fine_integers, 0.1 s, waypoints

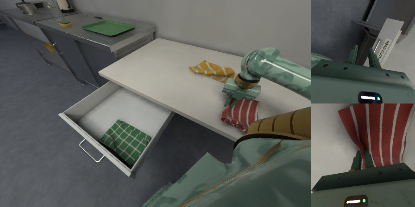R 267 -507 815, -6 -3 -100, -93 -36 7, 11. L 379 339 703, 62 -57 -54, 40 -37 84, 32. Base. Head -35 50. Camera 211 -43 1194, 53 -37 -77, -57 -82 0
26720,-50749,81470,25441,-17402,-577,1131,37887,33870,70263,19987,8746,4812,3175,0,0,0,-6092,8725

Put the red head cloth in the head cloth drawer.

26615,-50764,81209,25576,-17382,-546,764,37911,33840,70274,19963,8852,4866,3175,-15,4,10,-6065,8724
